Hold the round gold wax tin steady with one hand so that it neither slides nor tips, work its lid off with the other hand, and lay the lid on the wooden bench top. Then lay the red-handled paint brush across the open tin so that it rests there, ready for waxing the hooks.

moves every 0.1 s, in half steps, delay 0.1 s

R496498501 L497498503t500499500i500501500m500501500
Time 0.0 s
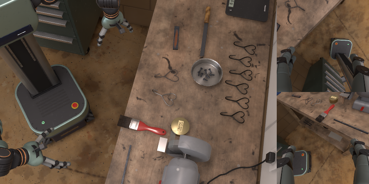C566 R419796325557573538544512411126t500425646i512574647m488574647e344786363 L470785443500600500414500449126t500575645i512426647m488426647e469742521

L497498497497494503500t500491500i500509500m500509500
L493498485490484508500t500488500i500512500m500512500
L489496468482472516500t500489500i500511500m500511500
L490492451475462525500t500497501i500502501m500502501e510544492
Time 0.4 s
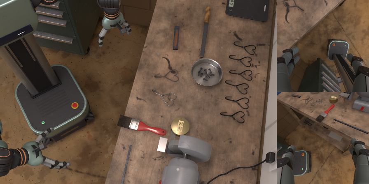C566 R419796325557573538544512411126t500425646i512574647m488574647e344786363 L469784438492599491423488438107t500563646i512438647m488438647e470745521

L489486442471458533500t500485502i500511502m500511502e511538488
L488482441472462535500t500500499i500502499m500502499e504518494
L490480440474462534500t500501499i500501499m500501499e506528494
L493472435473458539500t500496500i500504500m500504500e517580475
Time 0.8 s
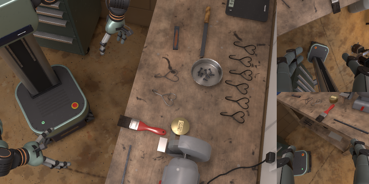C566 R419796325557573538544512411126t500425646i512574647m488574647e344786363 L468781426476592470446462425100t500560646i512442647m488442647e471751519

L495464428468456544500t500501499i500498499m500498499e516582467
L499456422468456551500t500502499e509564472
L503448421468454557500i500496499m500496499e507552470
L507438422469456563500e506556468
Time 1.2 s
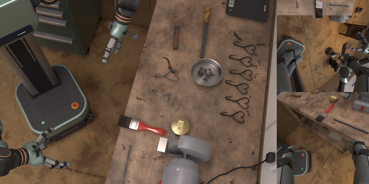C566 R419796325557573538544512411126t500425646i512574647m488574647e344786363 L468770407459567439496431427103t500561646i512441646m488441646e474765513

L513432426471458565500e504556467
L521428432472460566500e502550463
L529426435473464570500e501552464
L536426444474468572500e500550462
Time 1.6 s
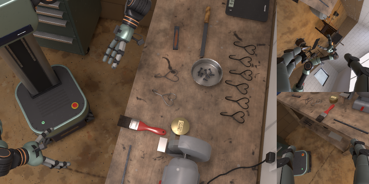C566 R419796325557573538544512411126t500425646i512574647m488574647e344786363 L473755393454531417549431447104t500561645i512440646m488440646e475776506

L544426449474470572500
L552428455474472574500
L557432462475476576500
L563438466475480576500
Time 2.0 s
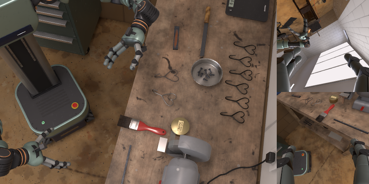C566 R419796325557573538544512411126t500425646i512574647m488574647e344786363 L485740383464493407587462469104t500561645i512440646m488440646e474784499

L571442472475482578500
L576452476475484578500
L582458481474486578500
L582470485473488577500
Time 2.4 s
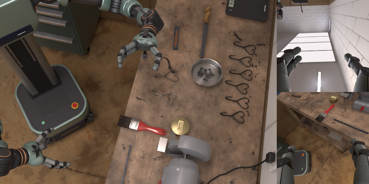C566 R419796325557573538544512411126t500425646i512574647m488574647e344786363 L503730378486463408598510481104t500561645i512440646m488440646e472791490

L587478488474490578500
L590490491474492578500
L590500493471492577500
L589514493469492578500
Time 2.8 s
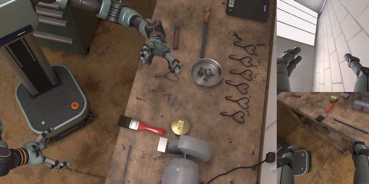C566 R419796325557573538544512411126t500425646i512574647m488574647e344786363 L520728377513448416583552480104t500561645i512440646m488440646e470797481

L587526494469494578500
L585538495469494578500
L580550494470494575500
L575564492469492578500
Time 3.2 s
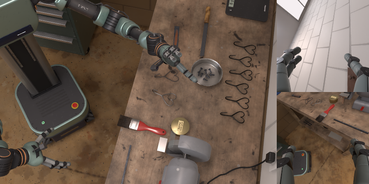C566 R419796325557573538544512411126t500425646i512574647m488574647e344786363 L542738375550449430539585465104t500561645i512440646m488440646e466802472

L566572490469492576500
L558586489467490577500
L549598488466490575500
L530580490473492558500
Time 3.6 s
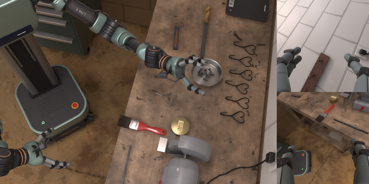C566 R419796325557573538544512411126t500425646i512574647m488574647e344786363 L555757373577468444495584446104t500561645i512440646m488440646e461805462

L513540494487494532500
hold
hold
hold
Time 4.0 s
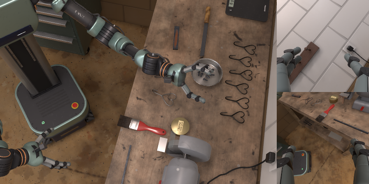C566 R419796325557573538544512411126t500425646i512574647m488574647e344786363 L556760372580473446489582443104t500561645i512440646m488440646e460806459

hold
L496496501
L494494502
L492492503
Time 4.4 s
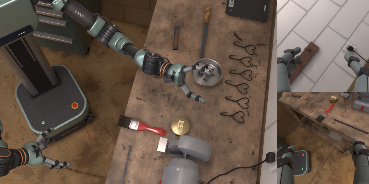C566 R419796325557573538544512411126t500425646i512574647m488574647e344786363 L556760372580473446489582444104t500561645i512440646m488440646e460806459

hold
hold
hold
L504546494487494530500
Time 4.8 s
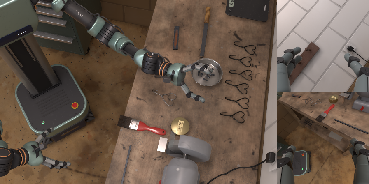C566 R419796325557573538544512411126t500425646i512574647m488574647e344786363 L555761372581474447488581443104t500561645i512440646m488440646e460806460

L509598484474488560500
L501626477470484573500
L487630475470482573500
L471628476473478570500
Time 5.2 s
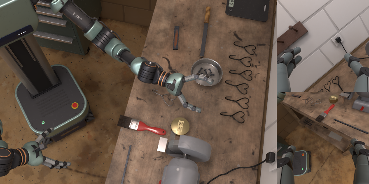C566 R419796325557573538544512411126t500425646i512574647m488574647e344786363 L556788368591509459461553425104t500561645i512440646m488440646e454807451

L457626479477476569500
L442618479482476565500
L434612478485476562500
L428602482489476556500
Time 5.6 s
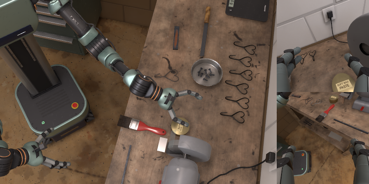C566 R419796325557573538544512411126t500425646i512574647m488574647e344786363 L545811364586541470457526414104t500561645i512440646m488440646e448808443

L432582485493480547500
L442560490496484537500
L456538496498488526500
L474520498499492515500
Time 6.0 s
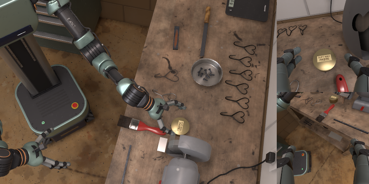C566 R419796325557573538544512411126t500425646i512574647m488574647e344786363 L534826362575562478463512408104t500561645i512440646m488440646e444807438

hold
hold
hold
hold
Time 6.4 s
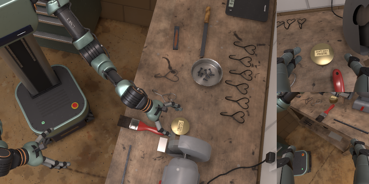C566 R419796325557573538544512411126t500425646i512574647m488574647e344786363 L532827361573564479464510407104t500561645i512440646m488440646e443807437

hold
L499498504
hold
hold
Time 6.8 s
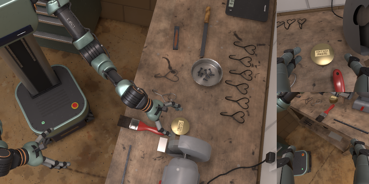C566 R419796325557573538544512411126t500425646i512574647m488574647e344786363 L533827362574564479464510407104t500561645i512440646m488440646e443807437

hold
L506510500t500499500i500501500m500501500
L514524497
L518532496
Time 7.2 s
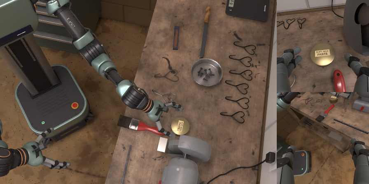C566 R419796325557573538544512411126t500425646i512574647m488574647e344786363 L534830361573564479464510407102t500560645i512441646m488441646e444806437

L520534496
L518532496
L516528497
L512520498
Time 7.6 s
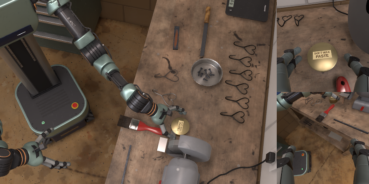C566 R419796325557573538544512411126t500425646i512574647m488574647e344786363 L539838360574564479464510407102t500560645i512441646m488441646e446803435

L508518499
L504512499
L504508499
L501504502
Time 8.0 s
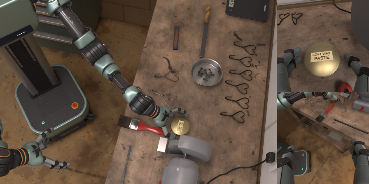C566 R419796325557573538544512411126t500425646i512574647m488574647e344786363 L541841359574564479464510407102t500560645i512441646m488441646e447801434

L499500503
hold
hold
hold
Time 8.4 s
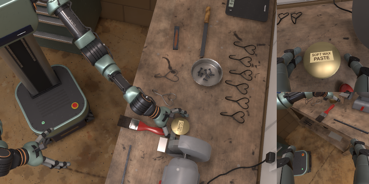C566 R419796325557573538544512411126t500425646i512574647m488574647e344786363 L541841359574564479464510407102t500560645i512441646m488441646e447800434

hold
hold
hold
hold
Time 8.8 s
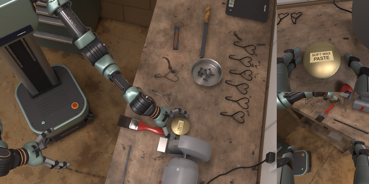C566 R419796325557573538544512411126t500425646i512574647m488574647e344786363 L541841359574564479464510407102t500560645i512441646m488441646e447800434

Lt500485500m500519500
Lm500525501
Lm500524500
L496496501t500494499m500519499
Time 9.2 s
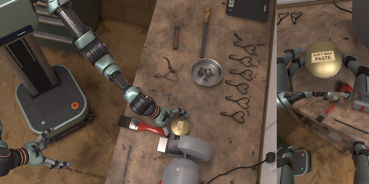C566 R419796325557573538544512411126t500425646i512574647m488574647e344786363 L541841359574564479464510407083t500549646i512441646m488458647e447800434

Lt500488498m500523497
Lt500484498m500524496
Lt500478497m500524496
L497496503t500473496
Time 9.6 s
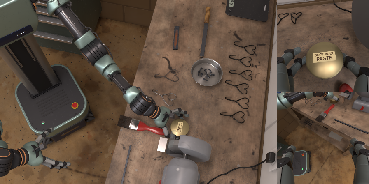C566 R419796325557573538544512411126t500425646i512574647m488574647e344786363 L541841359574564479464510407082t500549644i512441646m488459647e447800434

Lt500469495
Lt500469496
hold
L497496503
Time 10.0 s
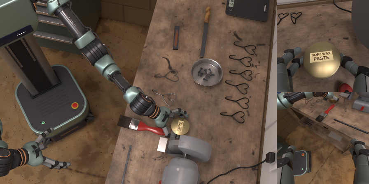C566 R419796325557573538544512411126t500425646i512574647m488574647e344786363 L541841359574564479464510407078t500542645i512441646m488453648e447800434

Rt500503500i500497500m500497500 L497492503
Rt500507503i500495502m500495502 L497476503500502500500
Rt500503500i500498500m500498500 L497456503500506500500
Rt500507502i500494502m500494502 L497434503500512500500
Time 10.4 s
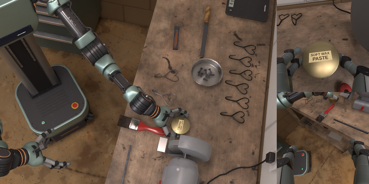C566 R419796325557573538544512411123t500430647i512570648m488570648e344786363 L541837359573564477462510408078t500541645i512441646m488452648e447801435

Rt500498498i500500499m500500499 L495420504500520500500
Rt500505501i500496501m500496501 L489406504499528498500
Rt500497499i500503499m500503499 L478402503500534500500
Rt500497499 L453414499500538500500
